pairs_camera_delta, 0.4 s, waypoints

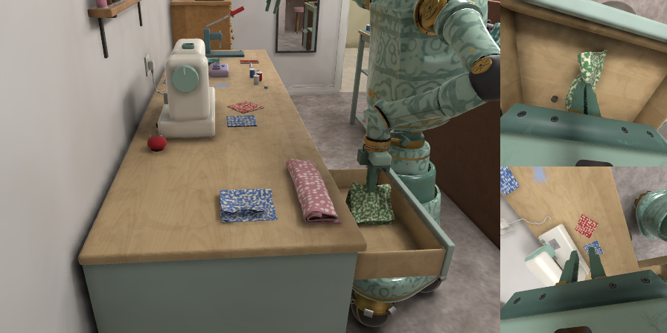R 81 -598 1551, -26 86 44, 95 31 -4, 20. L 343 58 1163, 0 90 44, 7 44 -90, 3. Base. Camera 686, 0 -89 -46

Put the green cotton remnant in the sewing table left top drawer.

R: position x=+0 y=+0 z=+0 | L: position x=-3 y=+17 z=+65 rotation rx=+0.1 ry=-0.1 rz=+0.0 grip=+1 | base forward=+0 left=+0 turn_left=+0.0
